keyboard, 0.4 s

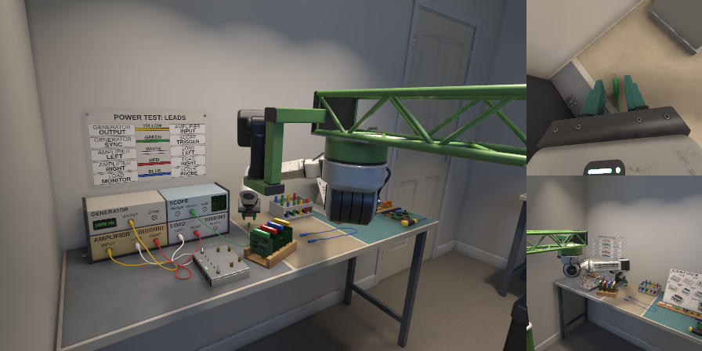R -46 496 1238, -2 77 64, 100 0 3, 36. Base. Camera 548, 1 24 97, 100 -4 0

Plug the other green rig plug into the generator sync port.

> a1 f26 w1 e2 x14
